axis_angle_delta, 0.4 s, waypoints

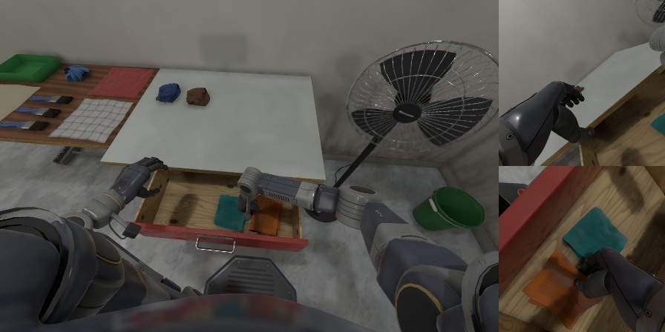R 368 2 679, 0 -57 -82, 0 82 -57, 5, tips 17 38 124, 21 59 126, 4 58 126, -13 52 122, -28 53 110. L 356 309 926, 51 -13 -85, -83 20 -53, 59, tips 14 -10 124, 21 -84 126, 4 -84 125, -12 -84 122, -27 -87 109. Base. Head 5 57. Camera 102 7 1432, 54 5 -84, 9 -100 0

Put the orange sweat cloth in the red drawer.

right position: 0.0 0.7 -1.4; rotation: 1.00 0.03 0.02 3.1; gripper: 0.0; thumb: 0.1 2.2 -1.0; index: -0.1 -1.5 -0.6; middle: 0.0 -0.9 -0.4; ring: 0.0 0.0 0.0; little: 0.0 0.0 0.0
left position: 0.0 0.0 0.0; gripper: 6.0; thumb: 0.0 0.0 0.0; index: 0.0 0.0 0.0; middle: 0.0 0.0 0.0; ring: 0.0 0.0 0.0; little: 0.0 0.0 0.0
